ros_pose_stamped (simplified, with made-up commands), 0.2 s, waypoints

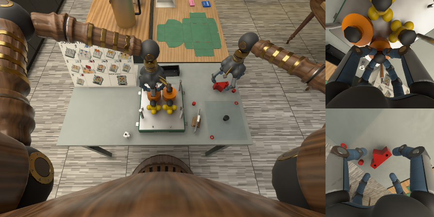R 660 -389 90, 0 0 -100, 99 10 0, 104, tips 0 -62 179, 61 0 179, 0 62 179, -62 0 179. L 564 52 133, 1 0 -100, -100 -5 -1, 31, tips 0 26 178, 26 0 178, 0 -25 179, -26 0 178. Base. Head 0 64. Camera 100 -2 838, 43 0 -90, 0 -100 0
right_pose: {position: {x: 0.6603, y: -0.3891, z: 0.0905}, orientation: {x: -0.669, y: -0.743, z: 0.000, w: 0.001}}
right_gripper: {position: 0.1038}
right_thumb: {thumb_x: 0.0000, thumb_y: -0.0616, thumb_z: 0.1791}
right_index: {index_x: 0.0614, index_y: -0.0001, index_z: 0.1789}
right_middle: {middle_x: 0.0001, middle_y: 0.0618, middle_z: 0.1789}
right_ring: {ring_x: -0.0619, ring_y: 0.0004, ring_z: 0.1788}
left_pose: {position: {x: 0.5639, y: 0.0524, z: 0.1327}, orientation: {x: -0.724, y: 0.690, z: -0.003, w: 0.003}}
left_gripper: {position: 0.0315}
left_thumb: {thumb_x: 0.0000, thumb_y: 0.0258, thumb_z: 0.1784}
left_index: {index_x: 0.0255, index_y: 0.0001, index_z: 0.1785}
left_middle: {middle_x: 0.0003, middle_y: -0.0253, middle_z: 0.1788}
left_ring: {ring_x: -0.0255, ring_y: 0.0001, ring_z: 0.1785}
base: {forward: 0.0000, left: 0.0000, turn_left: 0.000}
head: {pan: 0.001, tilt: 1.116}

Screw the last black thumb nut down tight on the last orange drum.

right_pose: {position: {x: 0.6596, y: -0.3890, z: 0.0903}, orientation: {x: -0.671, y: -0.741, z: 0.000, w: 0.000}}
right_gripper: {position: 0.1036}
right_thumb: {thumb_x: 0.0000, thumb_y: -0.0609, thumb_z: 0.1790}
right_index: {index_x: 0.0619, index_y: -0.0002, index_z: 0.1789}
right_middle: {middle_x: 0.0001, middle_y: 0.0620, middle_z: 0.1789}
right_ring: {ring_x: -0.0621, ring_y: 0.0004, ring_z: 0.1787}
left_pose: {position: {x: 0.5636, y: 0.0519, z: 0.1337}, orientation: {x: -0.415, y: 0.910, z: -0.003, w: 0.002}}
left_gripper: {position: 0.0166}
left_thumb: {thumb_x: 0.0000, thumb_y: 0.0144, thumb_z: 0.1729}
left_index: {index_x: 0.0090, index_y: -0.0004, index_z: 0.1702}
left_middle: {middle_x: 0.0007, middle_y: -0.0070, middle_z: 0.1696}
left_ring: {ring_x: -0.0080, ring_y: 0.0003, ring_z: 0.1697}
base: {forward: 0.0000, left: -0.0001, turn_left: 0.000}
head: {pan: -0.006, tilt: 1.117}
